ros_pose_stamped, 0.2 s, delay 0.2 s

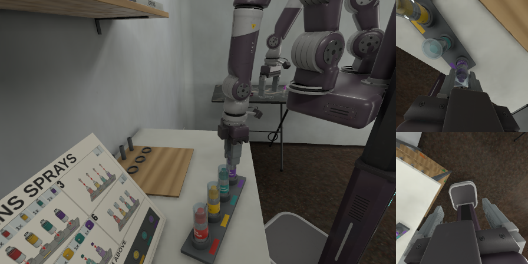R 349 -29 1018, 0 0 -100, 0 -100 0, 94. L 143 424 926, 1 1 -100, 94 -33 0, 33. Base. Camera -230 824 1284, 73 -53 -44, -60 -80 -3
right_pose: {position: {x: 0.3488, y: -0.0286, z: 1.0184}, orientation: {x: 1.000, y: 0.000, z: -0.001, w: 0.001}}
right_gripper: {position: 0.0940}
left_pose: {position: {x: 0.1434, y: 0.4237, z: 0.9261}, orientation: {x: -0.815, y: -0.580, z: -0.006, w: 0.004}}
left_gripper: {position: 0.0327}
base: {forward: 0.0000, left: 0.0000, turn_left: 0.000}

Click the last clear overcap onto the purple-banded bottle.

right_pose: {position: {x: 0.3488, y: -0.0285, z: 1.0189}, orientation: {x: 1.000, y: 0.000, z: -0.001, w: 0.000}}
left_pose: {position: {x: 0.1430, y: 0.4228, z: 0.9350}, orientation: {x: -0.815, y: -0.579, z: -0.004, w: 0.002}}
left_gripper: {position: 0.0277}
base: {forward: 0.0000, left: 0.0002, turn_left: 0.000}
